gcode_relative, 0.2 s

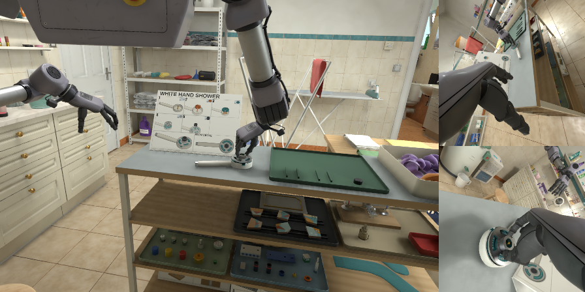R 468 -322 59, 27 19 -94, -40 92 7, 17, tips 15 24 124, 22 68 126, 5 45 64, -12 42 57, -28 39 52. L 379 220 182, 32 -2 -95, -23 97 -10, 96, tips 15 12 123, 26 -105 124, 5 -106 125, -16 -106 122, -40 -102 103. Base. Camera -593 -175 459, 94 -5 -33, -4 -100 3

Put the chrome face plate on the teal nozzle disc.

T1 G91 G1 X0.2 Y0.4 Z-2.4 A0.0 B0.0 C0.2 S1.9
